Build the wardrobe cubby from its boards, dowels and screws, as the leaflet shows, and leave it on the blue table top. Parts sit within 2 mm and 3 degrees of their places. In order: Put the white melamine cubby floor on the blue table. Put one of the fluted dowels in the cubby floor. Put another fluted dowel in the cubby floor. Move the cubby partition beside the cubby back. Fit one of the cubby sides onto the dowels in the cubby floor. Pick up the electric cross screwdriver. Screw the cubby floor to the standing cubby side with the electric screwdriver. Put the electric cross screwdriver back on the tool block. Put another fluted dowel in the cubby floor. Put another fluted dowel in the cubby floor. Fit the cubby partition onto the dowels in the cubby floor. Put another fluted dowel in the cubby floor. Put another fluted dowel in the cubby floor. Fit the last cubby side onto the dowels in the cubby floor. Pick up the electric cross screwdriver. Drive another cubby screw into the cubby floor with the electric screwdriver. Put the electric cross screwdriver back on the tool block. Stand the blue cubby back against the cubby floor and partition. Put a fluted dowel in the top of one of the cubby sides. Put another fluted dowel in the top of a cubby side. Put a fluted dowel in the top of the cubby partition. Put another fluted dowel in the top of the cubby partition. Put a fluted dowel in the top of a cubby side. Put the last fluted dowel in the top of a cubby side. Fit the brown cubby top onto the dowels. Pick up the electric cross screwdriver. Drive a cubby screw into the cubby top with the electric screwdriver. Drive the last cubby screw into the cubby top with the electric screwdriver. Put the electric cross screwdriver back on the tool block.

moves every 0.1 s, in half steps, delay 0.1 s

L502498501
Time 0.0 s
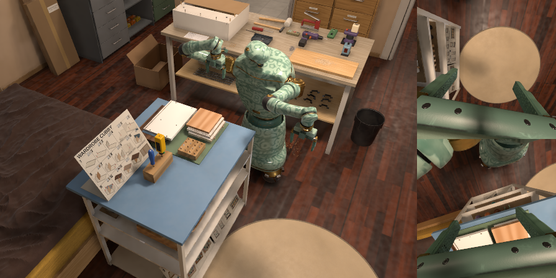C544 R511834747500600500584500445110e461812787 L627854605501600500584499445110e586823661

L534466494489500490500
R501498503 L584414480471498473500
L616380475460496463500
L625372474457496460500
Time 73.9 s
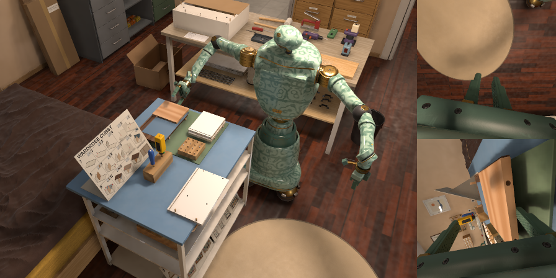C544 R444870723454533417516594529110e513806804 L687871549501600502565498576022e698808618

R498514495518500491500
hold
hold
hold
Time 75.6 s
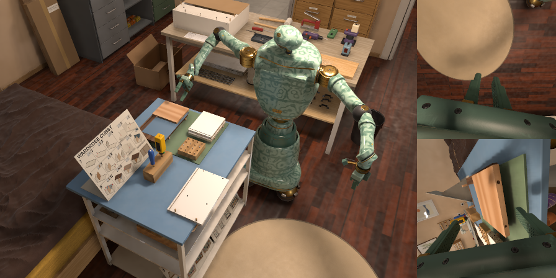C544 R449866733456543421521590538110e517794808 L687871549501600502565498576022e698808618

Re510514507
R500498500e520528514
Re524530516
Re521532512
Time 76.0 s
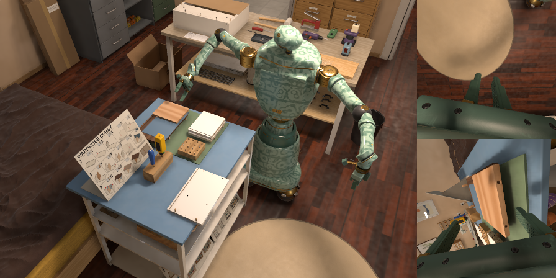C544 R449866733456543421521590538110e520797809 L687871549501600502565498576022e698808618

Re518532508
Re518528508
Re517532506
R499500502e517530506
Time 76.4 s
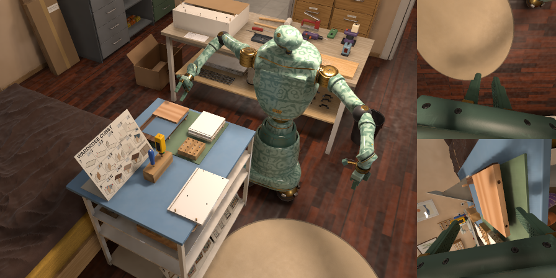C544 R449866733456543421521590538110e524804811 L687871549501600502565498576022e698808618

Re516534503
Re518532504
Re519536502
R500498500e520542500
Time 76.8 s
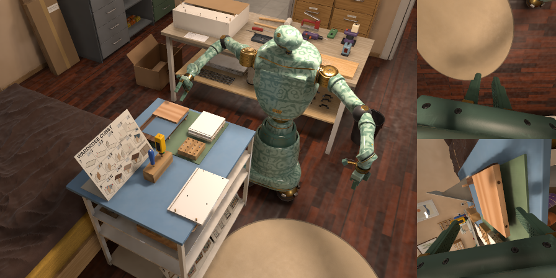C544 R449866733456543421521590538110e528812812 L687871549501600502565498576022e698808618

Re521546497 Le502502501
Re522548495
Re525558490
Re521552488
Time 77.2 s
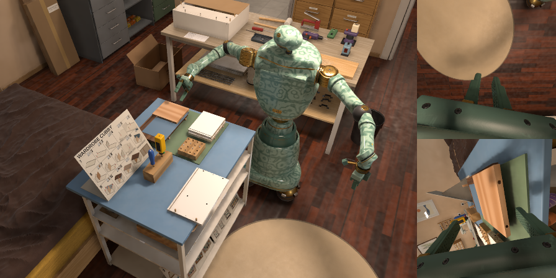C544 R449866733456543421521590538110e533821812 L687871549501600502565498576022e698808618

hold
R500500500
hold
hold
R504488497515502492500e468424516
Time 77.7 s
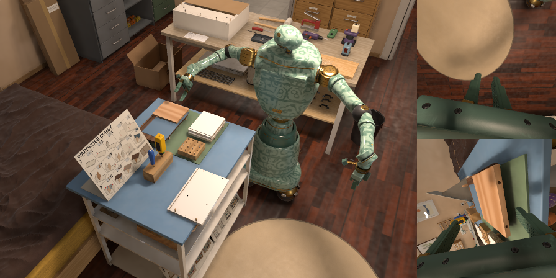C544 R449866733456543421521590538110e536828810 L687871549501600502565498576022e698808618

R506478492531506481500e434344518
R511488485539506478500e415328489
R513502482540504477500
R515510483541506475500
